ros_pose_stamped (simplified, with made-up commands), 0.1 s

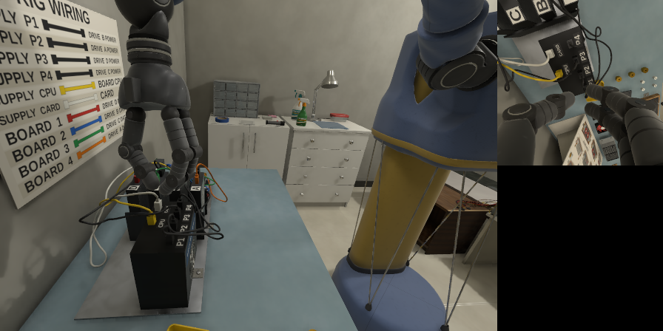R 452 -1011 1049, 20 6 -98, 33 94 12, 14, tips 0 -19 176, 15 18 178, -15 18 178. Base. Camera 787 -901 1231, -91 9 -41, 7 100 7
pose: {position: {x: 0.4524, y: -1.0113, z: 1.0493}, orientation: {x: 0.172, y: 0.979, z: 0.047, w: 0.094}}
gripper: {position: 0.0144}
thumb: {thumb_x: 0.0000, thumb_y: -0.0190, thumb_z: 0.1762}
index: {index_x: 0.0152, index_y: 0.0178, index_z: 0.1779}
middle: {middle_x: -0.0152, middle_y: 0.0180, middle_z: 0.1779}
base: {forward: 0.0000, left: 0.0000, turn_left: 0.000}

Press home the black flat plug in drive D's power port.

pose: {position: {x: 0.4536, y: -1.0131, z: 1.0570}, orientation: {x: 0.173, y: 0.982, z: 0.040, w: 0.067}}
gripper: {position: 0.0143}
thumb: {thumb_x: 0.0000, thumb_y: -0.0197, thumb_z: 0.1766}
index: {index_x: 0.0152, index_y: 0.0181, index_z: 0.1778}
middle: {middle_x: -0.0152, middle_y: 0.0182, middle_z: 0.1778}
base: {forward: -0.0001, left: 0.0000, turn_left: 0.000}
